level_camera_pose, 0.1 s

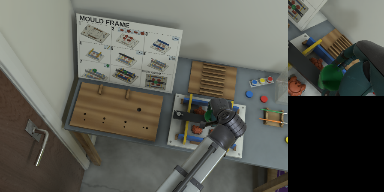R 256 1221 455, -4 100 -2, 2 2 100, 46, tips 16 14 122, 24 76 123, 7 75 123, -8 28 65, -17 31 56. Base. Camera 1318, 0 92 40, 100 1 0
R564805364496600498502502600046t500500500i500500500m500500500r500500500l500500500 B500500500

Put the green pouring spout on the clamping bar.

R564806364496600498502502600033t499505500i499497500m499498500r500500498l500500501
